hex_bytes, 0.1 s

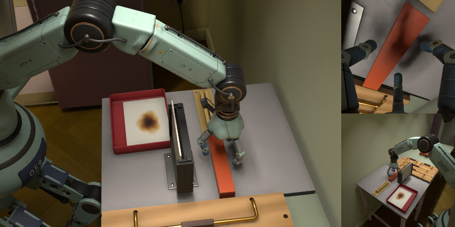R 123 926 741, 0 100 1, 99 0 10, 80, tips 0 -48 147, 42 24 147, -42 24 147. Camera 970, -2 72 69, 100 3 0

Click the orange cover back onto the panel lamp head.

7FC7F784C8008008006EF800800800800800800800800800
